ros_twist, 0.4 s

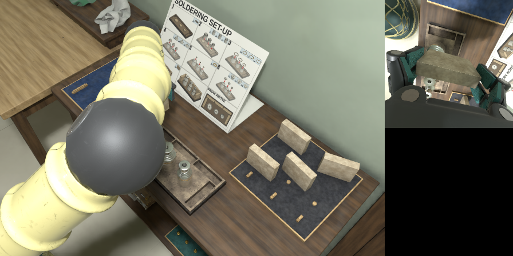R 682 -189 196, 1 -1 -100, 98 -22 1, 100. Camera 199 -687 977, 49 36 -79, 60 -80 0

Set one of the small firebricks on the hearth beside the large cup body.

twist: {linear: {x: -0.064, y: 0.113, z: -0.107}, angular: {x: 0.01, y: 0.01, z: 0.09}}
gripper: {position: 0.089}
